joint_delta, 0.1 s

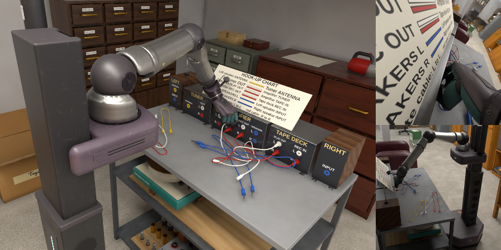R joints -13 82 15 49 119 -67 -37, 697 86 66, 20 0 -98, 0 -100 0, 0, tips 14 37 105, 19 57 108, 7 45 63, -10 43 56, -22 42 51. Torso joints 820. Base. Camera -328 -666 697, 63 63 -46, 73 -68 6

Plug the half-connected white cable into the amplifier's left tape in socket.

R501497501507498503502503t500497500i500503500m500500500r500500500l501499501 B500500500
